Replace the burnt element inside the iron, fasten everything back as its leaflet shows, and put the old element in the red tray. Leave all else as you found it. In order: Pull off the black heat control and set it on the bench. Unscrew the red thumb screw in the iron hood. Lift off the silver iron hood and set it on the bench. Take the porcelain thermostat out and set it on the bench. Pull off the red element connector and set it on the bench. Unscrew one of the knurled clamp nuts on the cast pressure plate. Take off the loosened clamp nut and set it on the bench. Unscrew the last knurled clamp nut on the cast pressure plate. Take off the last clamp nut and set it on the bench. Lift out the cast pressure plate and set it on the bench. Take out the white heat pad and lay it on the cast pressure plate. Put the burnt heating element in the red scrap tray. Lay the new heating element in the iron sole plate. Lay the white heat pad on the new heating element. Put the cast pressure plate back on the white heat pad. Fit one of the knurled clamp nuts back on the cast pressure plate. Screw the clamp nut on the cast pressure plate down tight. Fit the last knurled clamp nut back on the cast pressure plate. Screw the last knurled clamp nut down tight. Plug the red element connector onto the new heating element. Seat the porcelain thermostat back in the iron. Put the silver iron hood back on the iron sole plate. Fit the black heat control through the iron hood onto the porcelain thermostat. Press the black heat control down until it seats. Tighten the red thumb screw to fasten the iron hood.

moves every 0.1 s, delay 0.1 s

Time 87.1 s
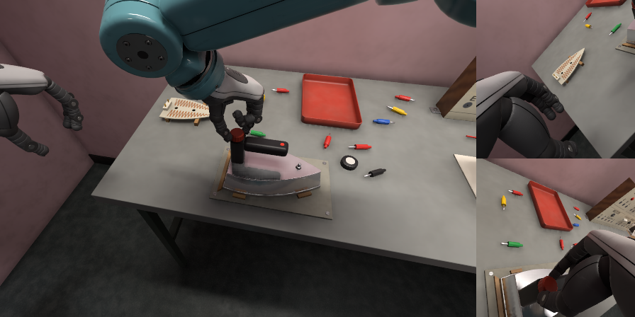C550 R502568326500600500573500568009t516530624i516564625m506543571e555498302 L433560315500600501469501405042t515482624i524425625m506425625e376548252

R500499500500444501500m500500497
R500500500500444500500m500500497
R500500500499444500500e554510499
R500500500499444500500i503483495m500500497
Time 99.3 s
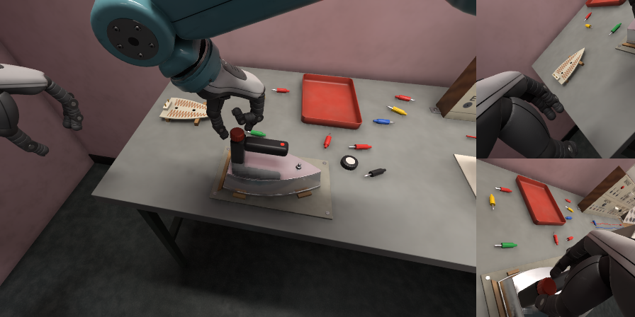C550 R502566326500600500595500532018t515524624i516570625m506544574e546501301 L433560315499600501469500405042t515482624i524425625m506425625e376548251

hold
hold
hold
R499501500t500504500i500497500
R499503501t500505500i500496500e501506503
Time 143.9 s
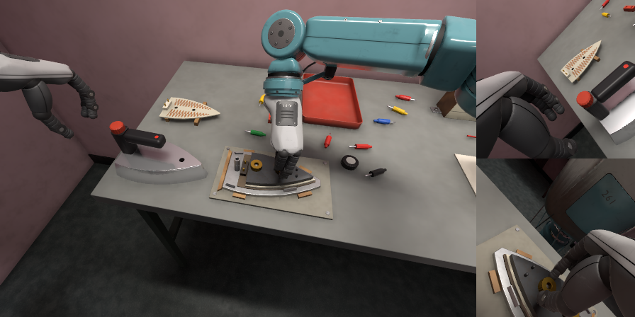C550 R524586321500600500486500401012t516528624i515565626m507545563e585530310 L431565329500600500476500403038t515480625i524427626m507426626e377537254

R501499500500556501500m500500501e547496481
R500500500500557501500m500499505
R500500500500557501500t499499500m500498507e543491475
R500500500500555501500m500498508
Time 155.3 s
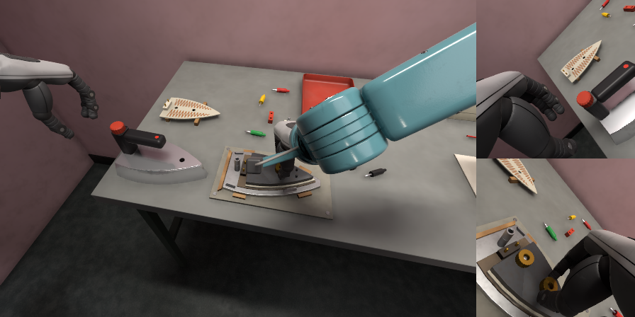C550 R524587322501600500475500597008t516530624i515563626m507544565e598506298 L431565329500600500476500403038t515480625i524427626m507426626e376537255

R501501500500454501500t499514496i503483494m500501498
R501501500499462500500
R501501500499466500500
R502501501499469501500
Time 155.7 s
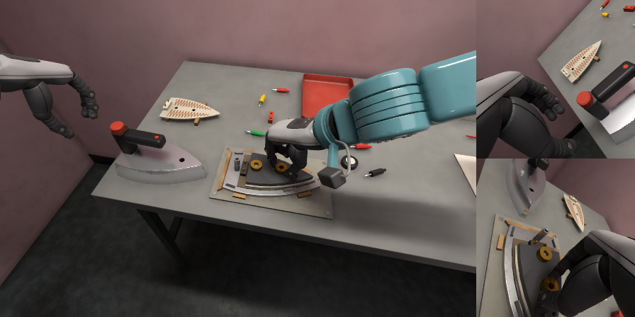C550 R524587321501600500422501562009t516530624i515563626m507545563e607507292 L431565329500600500476500403038t515480625i524427626m507426626e377537255

R502501502500472501500e505506499
R501501502500474500500e511527504
R501501502499474500500e512536506
R501501502499470500500e506540509
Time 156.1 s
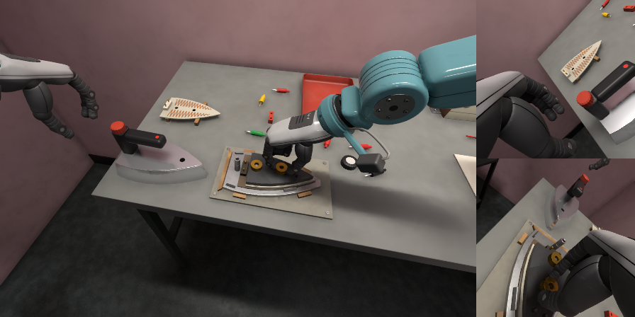C550 R524587322500600501403500525009t516530624i515562625m507545563e610514293 L431565329500600500476500403038t515480625i524427626m507426626e376537255

R501501501499461500500e500547513
R501501501499454500500
R501501501498449500500
R500501501499445500500
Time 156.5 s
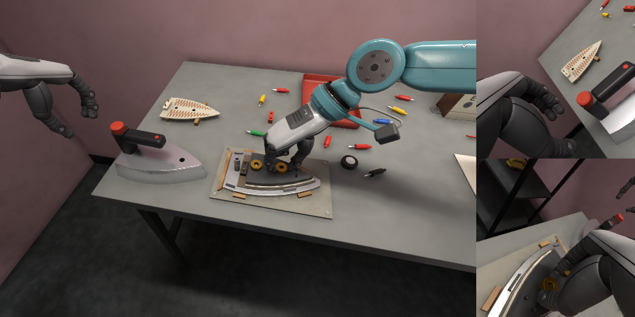C550 R524587322500600501406501467009t516530624i515563625m507545563e606529300 L431565329499600500476500403038t515480625i524427626m507426626e376537255

R500501501499443500500
R500501501499443499500e452505523
R500501501499444499500e450499520
R500501501499447499500t498514496e453494515
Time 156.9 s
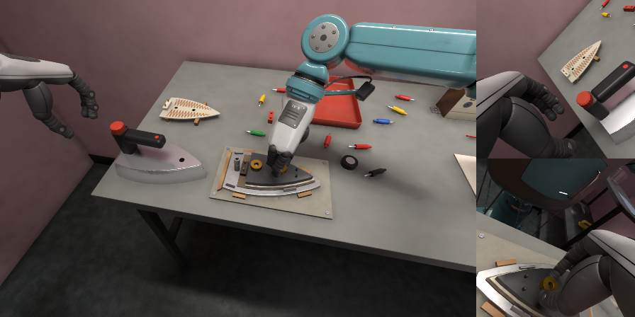C550 R524587322499600501460500408009t516530624i515563625m507545563e587532309 L431565329499600500476500403038t515480625i524427626m507426626e377537255

R500500501499466499500
hold
R500501500
hold
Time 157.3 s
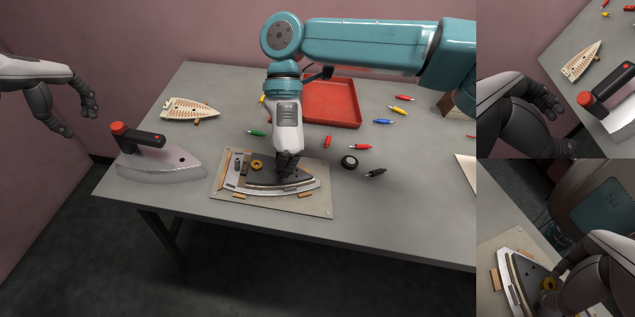C550 R524587322500600500499500400009t516530624i515563625m507545563e580531311 L431565329499600500476500403038t515480625i524427626m507426626e376537255

R499501500500500500500
hold
Rt499507498i501492498
Rt500501500i500500501
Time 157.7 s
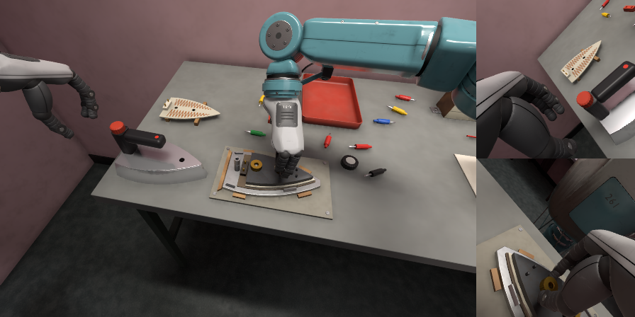C550 R524587322500600500500500400009t516530624i515563626m507545563e580531311 L431565329500600500476500403038t515480625i524427626m507426626e376537255

R500499501500502500500t500499500i500501500
R500498500500504500500t500498500i500501500
R500497500499516500500t500498500i500501499
R500498500499536500500t500497500i500502500e527498492
R500499500500551500500i500503499
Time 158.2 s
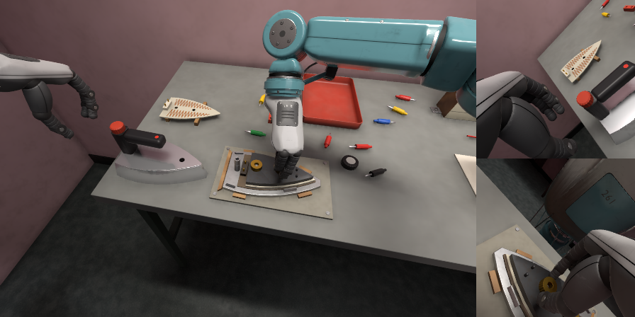C550 R524586322500600500483500402013t516527624i515566626m507545563e586530309 L431565329500600500476500403038t515480625i524427626m507426626e377537255

R501499500500556500500t500499500i500502500
R500500500500557500500i500502500m500499504e546494477
R500500500500557501500m500500506
R500499500500554501500m499500506e537486474
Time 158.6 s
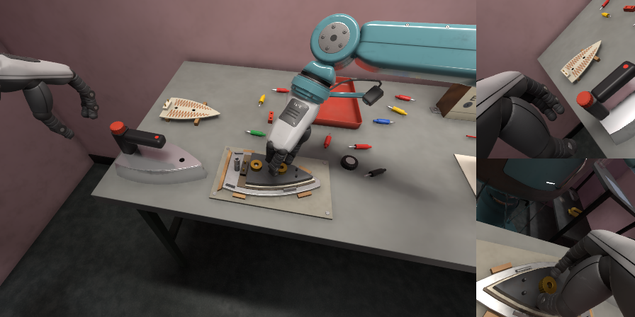C550 R524587322501600501417501444015t516526624i515568626m507544565e604528301 L431565329500600500476500403038t515480625i524427626m507426626e376537255

R500499499499549501500t500499500m499500506e526481478
R500500500500545501500m500500502e516475482
R500500500500540501500m500500502
R500499499500535501500m500500502
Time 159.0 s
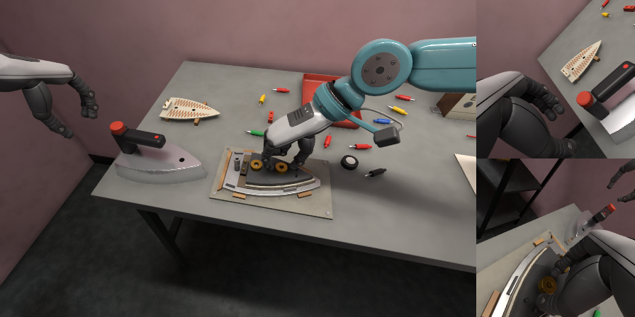C550 R524586322501600501401501511016t516525624i515569626m506544571e612518293 L431565329500600500476500403038t515480625i524427626m507426626e377537255

R500500498499533500500m500499503e501490495 Le500500500
R499501499499535500500m500500502e503508500 Le500499500
R500500500500539500500m500500502e502519505
R500499501501542500500
